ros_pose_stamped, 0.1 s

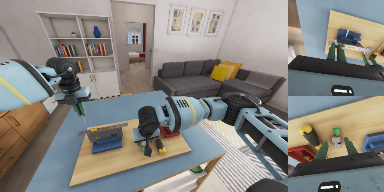R 483 -122 61, 24 -2 -97, 4 100 -1, 52. L 614 145 212, 0 0 -100, -6 -100 0, 8. Base. Camera 195 -27 506, 82 -26 -51, -30 -95 0
right_pose: {position: {x: 0.4830, y: -0.1216, z: 0.0611}, orientation: {x: 0.020, y: 0.992, z: -0.006, w: 0.121}}
right_gripper: {position: 0.0523}
left_pose: {position: {x: 0.6141, y: 0.1453, z: 0.2117}, orientation: {x: 1.000, y: -0.028, z: 0.002, w: 0.001}}
left_gripper: {position: 0.0078}
base: {forward: 0.0000, left: 0.0000, turn_left: 0.000}

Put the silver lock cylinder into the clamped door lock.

right_pose: {position: {x: 0.4878, y: -0.1221, z: 0.0434}, orientation: {x: 0.020, y: 0.992, z: -0.006, w: 0.123}}
left_pose: {position: {x: 0.6143, y: 0.1454, z: 0.2117}, orientation: {x: 1.000, y: -0.028, z: 0.002, w: 0.001}}
left_gripper: {position: 0.0000}
base: {forward: -0.0001, left: 0.0000, turn_left: 0.000}
